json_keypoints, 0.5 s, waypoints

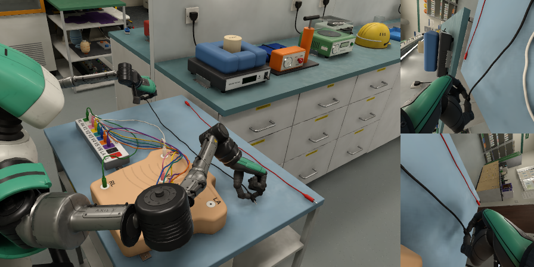R 639 -331 869, -16 -50 -85, 98 -21 -7, 1, tips 18 36 106, 18 58 108, 7 45 63, -10 42 56, -22 42 51. L 648 360 888, 6 59 -81, -99 12 2, 2, tips 18 -35 106, 18 -58 107, 7 -45 62, -10 -43 56, -22 -42 51. Base. Camera 95 -792 1523, 51 68 -53, 82 -57 5
{"right": {"points": [658.3, -270.6, 970.8, 628.5, -328.9, 869.7, 648.9, -333.2, 868.3], "thumb": [17.6, 35.7, 105.9], "index": [18.3, 58.4, 107.6], "middle": [6.7, 44.8, 62.7], "ring": [-9.9, 41.9, 56.2], "little": [-21.8, 41.9, 51.1]}, "left": {"points": [641.5, 289.5, 984.3, 637.5, 361.6, 887.8, 658.9, 359.0, 887.4], "thumb": [17.6, -35.0, 105.9], "index": [18.4, -57.9, 107.3], "middle": [6.8, -45.1, 62.3], "ring": [-9.9, -42.8, 55.7], "little": [-21.8, -41.7, 50.7]}, "base": [0.0, 0.0, 0.000]}

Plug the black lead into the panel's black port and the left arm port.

{"right": {"points": [644.4, -279.4, 1028.2, 614.5, -317.3, 917.9, 634.2, -318.1, 914.6], "thumb": [17.5, 41.5, 104.0], "index": [19.3, 52.3, 104.7], "middle": [6.8, 44.6, 62.5], "ring": [-10.2, 43.1, 55.6], "little": [-21.4, 41.9, 50.9]}, "left": {"points": [612.2, 267.0, 1036.5, 604.5, 314.4, 926.1, 624.1, 310.4, 924.8], "thumb": [18.3, -40.3, 103.1], "index": [19.4, -53.0, 104.6], "middle": [6.8, -45.2, 62.2], "ring": [-10.1, -43.1, 55.7], "little": [-21.4, -41.7, 50.6]}, "base": [-0.1, 0.0, 0.000]}
